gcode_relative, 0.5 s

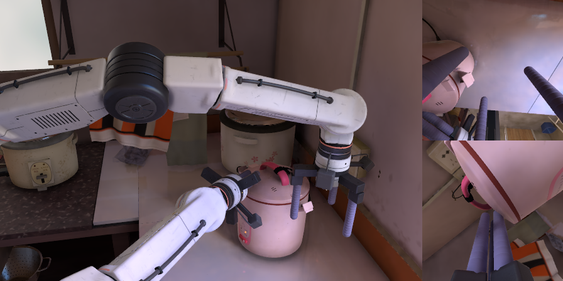R 607 514 216, 34 92 -19, 9 -23 -97, 11. L 777 411 195, -1 1 -100, 65 -76 -2, 116. Camera 667 -321 714, -17 89 -43, 98 19 -1

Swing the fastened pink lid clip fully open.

T1 G91 G1 X-3.6 Y1.8 Z1.0 A0.0 B0.0 C0.3 S12.2
T2 G91 G1 X5.2 Y-6.5 Z-19.4 A0.0 B0.0 C0.3 S116.0
